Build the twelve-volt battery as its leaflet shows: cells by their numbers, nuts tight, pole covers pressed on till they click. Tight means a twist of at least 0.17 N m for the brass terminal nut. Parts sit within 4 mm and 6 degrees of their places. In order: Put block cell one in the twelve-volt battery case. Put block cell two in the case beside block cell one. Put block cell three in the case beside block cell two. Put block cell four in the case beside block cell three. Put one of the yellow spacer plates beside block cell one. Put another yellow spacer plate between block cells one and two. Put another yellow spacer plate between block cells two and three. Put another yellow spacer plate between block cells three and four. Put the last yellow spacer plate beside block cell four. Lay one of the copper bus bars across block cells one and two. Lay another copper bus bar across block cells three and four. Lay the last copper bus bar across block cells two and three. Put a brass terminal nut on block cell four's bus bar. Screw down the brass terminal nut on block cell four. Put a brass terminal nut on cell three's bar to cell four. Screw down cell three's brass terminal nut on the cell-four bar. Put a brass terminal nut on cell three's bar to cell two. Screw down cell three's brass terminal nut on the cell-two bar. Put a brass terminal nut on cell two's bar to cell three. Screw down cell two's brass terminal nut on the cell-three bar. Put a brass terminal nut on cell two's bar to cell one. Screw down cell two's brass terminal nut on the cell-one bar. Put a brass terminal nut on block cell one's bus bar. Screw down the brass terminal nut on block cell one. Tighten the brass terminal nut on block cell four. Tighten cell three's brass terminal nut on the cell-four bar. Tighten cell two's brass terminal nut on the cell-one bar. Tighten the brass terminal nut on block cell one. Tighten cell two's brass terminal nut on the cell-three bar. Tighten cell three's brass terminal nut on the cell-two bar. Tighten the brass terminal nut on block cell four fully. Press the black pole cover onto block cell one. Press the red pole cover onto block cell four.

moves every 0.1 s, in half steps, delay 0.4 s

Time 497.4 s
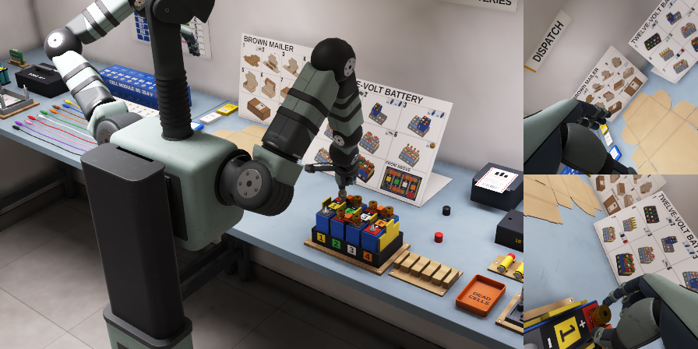C529 R537739644499600500520500598018t511519604i515562605m506538557r492535551e527627592 L434668720500600499438499422081t513510603i518411604m503411605r489410602e365640673

R502500498t500504501i499496500
Rt500504500i499495500
Rt500506500i500494500
Rt500506500i500494500
Ri500494500
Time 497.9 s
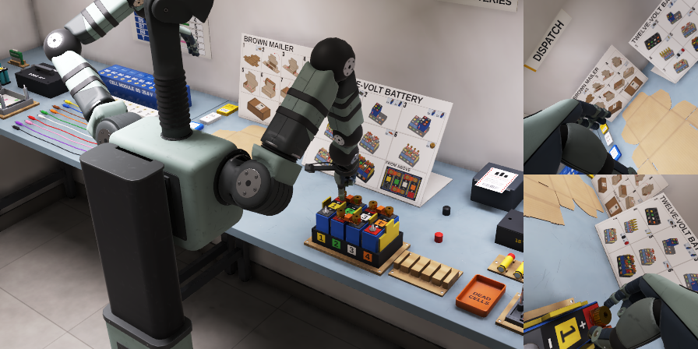C529 R537738644499600500520500598015t513520605i513560606m505536562r492534555e527626592 L434668720500600499438499422081t513510603i518411604m503411605r489410602e365640673

Rt500502499i500497499
Rt501510497i502489497m500500499r500500499
Rt502518493i503482493m501500497r500500497
Rt502522492i504478491
Rm500500497
Rt502522492i504478491m500500497r500500498
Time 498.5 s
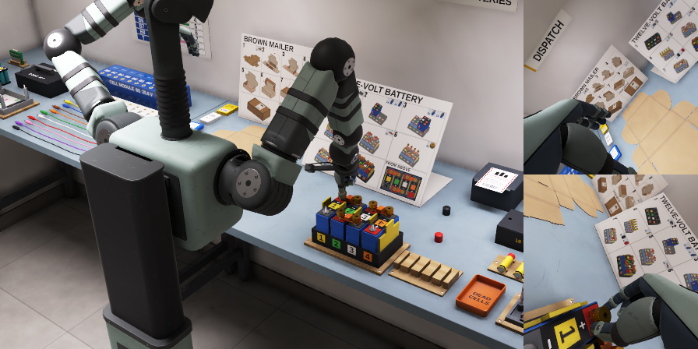C529 R537739644499600500520500598007t513525605i513554606m505537562r492534555e527627592 L434668720500600499438499422081t513510603i518411604m503411605r489410602e365640673

Rr500500498
Rm500500497r500500498
hold
Rm500500497r500500498
R500500496500506500500
R500500496500526500500
R500500496500548500500m500501498r500501498
R498498498500558500500
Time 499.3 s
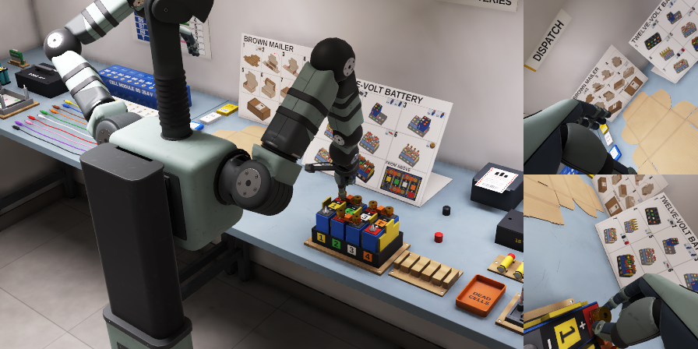C529 R537739644499600500520500598006t512526604i513553605m505537556r492534551e527627592 L434668720500600499438499422081t513510603i518411604m503411605r489410602e365640673

R500498498500560500500
R502500496500560500500t508522492r500501499
R502500496500556500500e449506533
R501498494500534500500t512522492
hold
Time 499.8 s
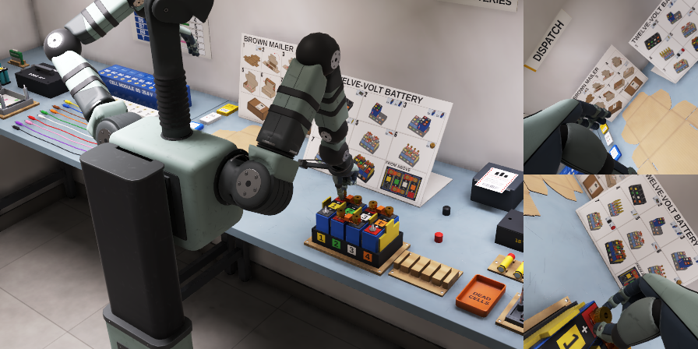C529 R537739644499600500548501588006t509526604i513553605m506537553r492535548e518625598 L434668720500600499438499422081t513510603i518411604m503411605r489410602e365640673

R503498494500504500500t515522492
hold
R501498494t516522491
R501498494500500500500t512516495i501485494
R501498494500496500500t503505499i500495499
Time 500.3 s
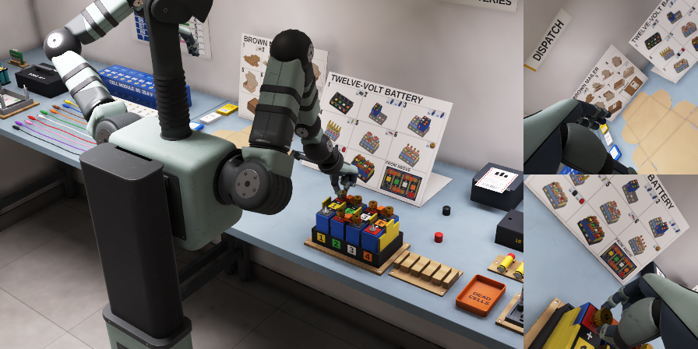C529 R537739645500600500576500565005t505527604i515552605m506538552r492536547e507625605 L434668720500600499438499422081t513510603i518411604m503411605r489410602e365640673

R501498494500492500500t499500500i500501500
R501498494500484500500t499499500
R501498494500470502500t500499500
R500500496500446502500t500499500i500500499
R502500496500426500500t500497500i500502500e586506448
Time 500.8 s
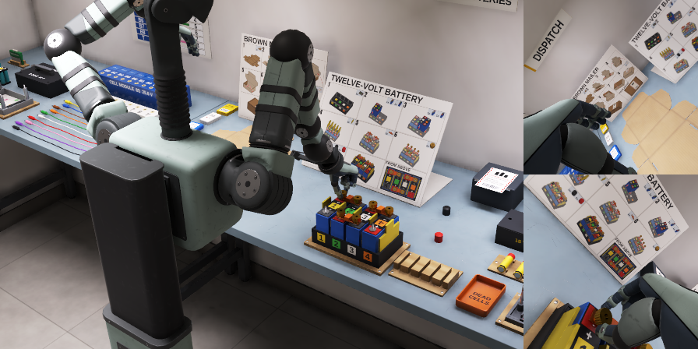C529 R537739645500600500575500566007t505526604i515553606m506538552r492536547e507625604 L434668720500600499438499422081t513510603i518411604m503411605r489410602e365640673

R502500498500424500500t503493500i500506499m500499503r500499503
R500498498502432500500t505494500i498506499m500499506r500498505
R500496498502458500500t506495500m500498506r500498505
R500498498t505498500i498500500m500499506r500499505
Rt503500501m500500504r500500504
